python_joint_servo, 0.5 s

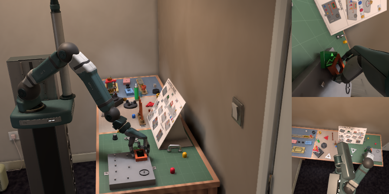R joints -61 46 106 -17 -38, 361 531 44, 43 3 -90, -1 100 2, 32, tips 12 14 124, 14 77 125, 6 45 63. Torso joints 657. Base. Camera 1698 402 867, -92 12 -36, 14 99 -4
arm.servo_j([-1.069, 0.804, 1.842, -0.291, -0.659])
arm.gripper.move(0.032)
arm.move_thumb(0.012, 0.014, 0.124)
arm.move_index(0.014, 0.077, 0.125)
arm.move_middle(0.006, 0.045, 0.063)
torso.move(0.657)
base.move(0.000, 0.000, 0.000)

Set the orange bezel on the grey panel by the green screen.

arm.servo_j([-1.069, 0.853, 1.816, -0.301, -0.660])
arm.gripper.move(0.017)
arm.move_thumb(0.017, 0.048, 0.115)
arm.move_index(0.019, 0.043, 0.114)
arm.move_middle(0.006, 0.044, 0.064)
torso.move(0.655)
